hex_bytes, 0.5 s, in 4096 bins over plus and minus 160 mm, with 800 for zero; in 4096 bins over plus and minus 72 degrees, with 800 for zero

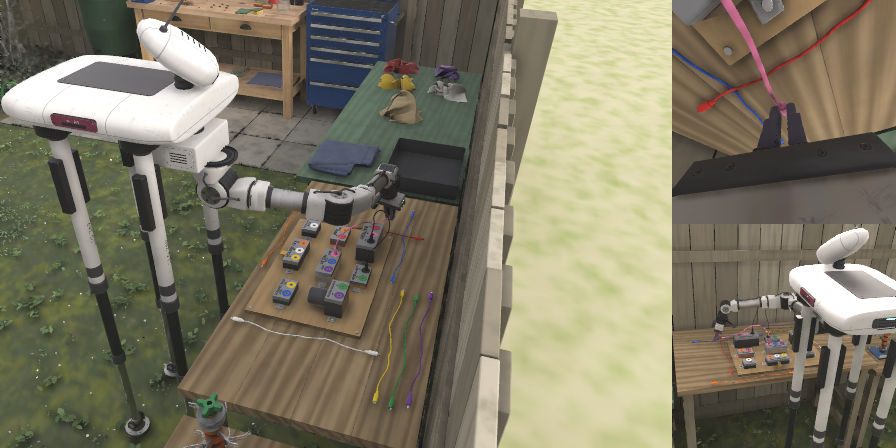R 248 1128 1692, 15 96 24, -85 0 53, 10. Base. Camera 1984, 2 57 82, 100 -4 0

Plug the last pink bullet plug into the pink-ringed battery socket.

8F87C04078429E1A1EFED800800800
